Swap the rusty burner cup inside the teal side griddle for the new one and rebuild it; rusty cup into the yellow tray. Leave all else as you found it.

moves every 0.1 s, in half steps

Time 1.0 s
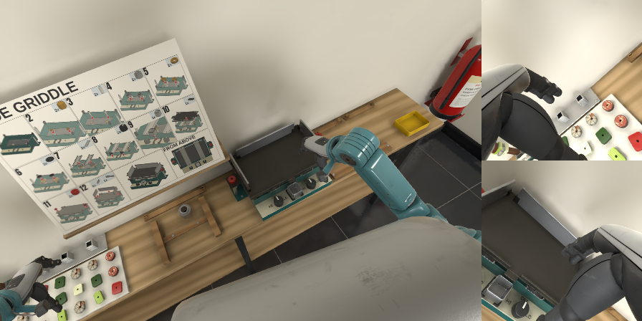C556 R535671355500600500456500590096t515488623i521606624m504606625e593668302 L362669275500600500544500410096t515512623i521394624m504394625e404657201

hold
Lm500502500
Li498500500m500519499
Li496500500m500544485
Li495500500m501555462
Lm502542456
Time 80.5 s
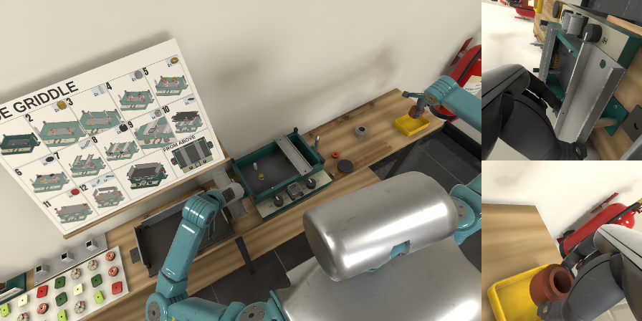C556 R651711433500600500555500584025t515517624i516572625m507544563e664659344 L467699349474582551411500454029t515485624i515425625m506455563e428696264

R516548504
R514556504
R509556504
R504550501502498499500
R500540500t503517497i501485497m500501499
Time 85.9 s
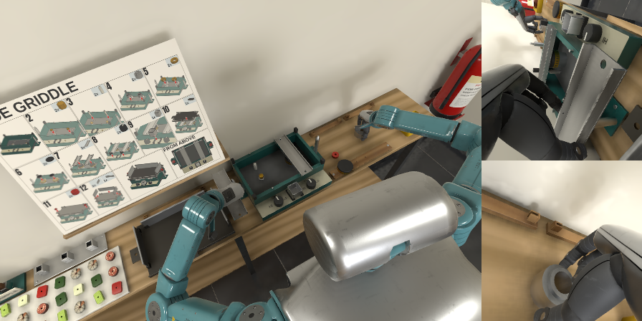C556 R601729428499600500505500600039t515509624i515584626m507543574e654666356 L467699349474582551411500454029t514485624i515425625m506455563e428696264

hold
Rt500505500i500495500
Rt500504500i500495500
Ri500495500
Rt500503500i500495500
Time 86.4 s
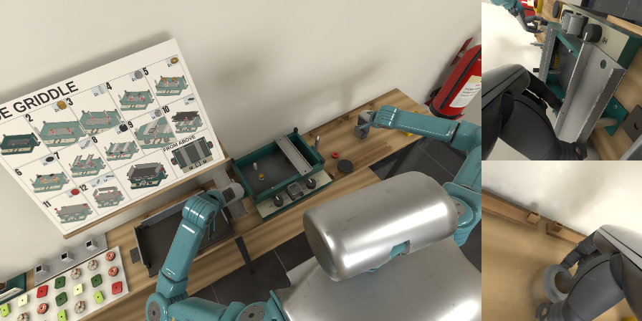C556 R601729428499600500505500600030t515515624i515577626m507543574e654666356 L467699349474582551411500454029t514485624i515425625m506455563e428696264

Rt500504500i500495500
Rt500504500i500494500
Rt500504500i500494499
Rt501511499i501489498m500500497
Rt501516497i502485496
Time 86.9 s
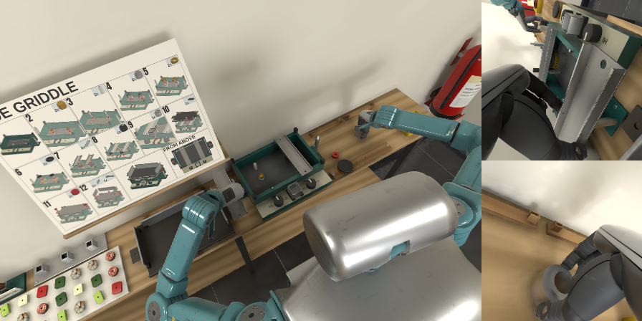C556 R601729428499600500505500600026t515516625i515573626m507543573e654666356 L467699349474582551411500454029t514485624i515425625m506455563e428696264

Rt501516497m500500497
R500488500t501518496i502484496m500500497
R498470499499498498500t501517497m500500497 Lt502484497
R483454492502490499500m500500497
R462448482500478500500m500500497
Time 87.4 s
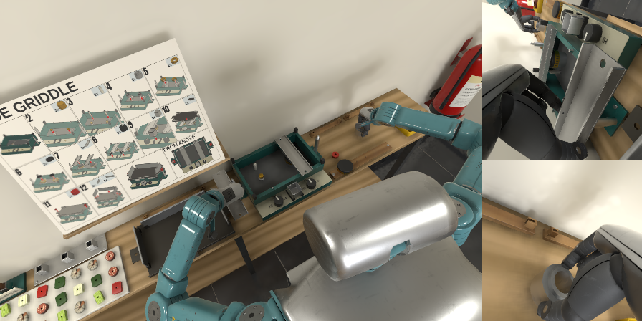C556 R600723428500600500502500600025t515518624i516573625m507543568e654664355 L467699350474582551411500454029t515485624i515425625m506455563e428696264

R447448474500470500500
R440448472500466500500m500500497
R439450470500464500500
R437450470500462500500
R435448469500464500500t502517497m500501498
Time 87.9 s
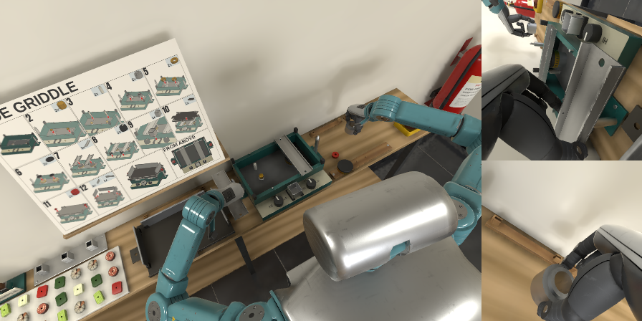C556 R584710420500600500471500596025t515518624i516573625m507543564e653662357 L467699349474582551411500454029t516485624i515425625m506455563e428696264

R430446466500466500500
R423448464500468500500
R416454462498468501500e467486530
R412460461498468501500
R409470458500468500500
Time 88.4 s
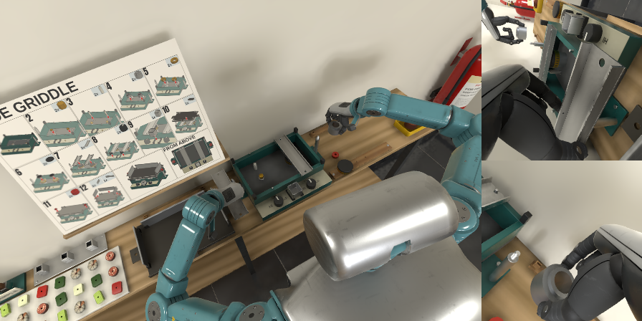C556 R564697410501600500444500583025t515518624i516573625m507544563e645660364 L467699349474582551411500454029t516485624i515425625m506455563e428696263

R404482457500470500500 Lt500484498
R405490459500472500500
R403494459501476502500
R403498459501480502500e431496534
R403500459500484500500e426494532
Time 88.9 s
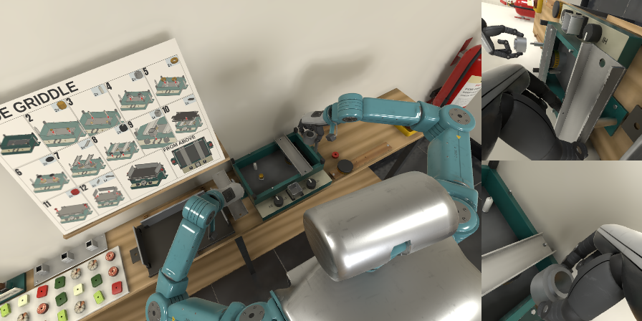C556 R538695398500600501425500567025t515518624i516573625m507544563e628660374 L467699349473582551411500454029t515485624i515425625m506455563e428696264

R403500459498484501500e418496528
R403500459500484500500e417498522
R405502459501484502500e415500516
R405500459501486502500e412498511
R405500459500486500500e412498506
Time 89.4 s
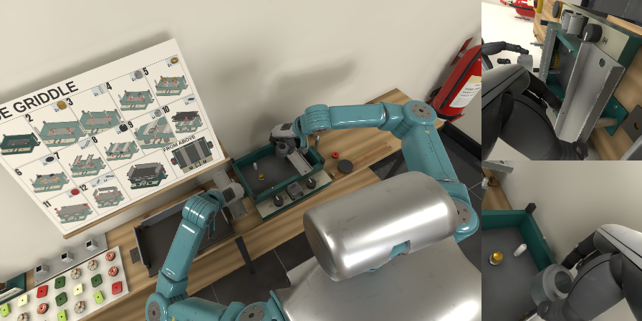C556 R512695387500600500417500555025t515518624i516573625m507544563e605659379 L467699349474582551411500454029t515485624i515425625m506455563e428696263

R410514461500486500500e415506502
R421538464501488502500e430518497
R443562475501492502500
R469578486
R488576493500498500500
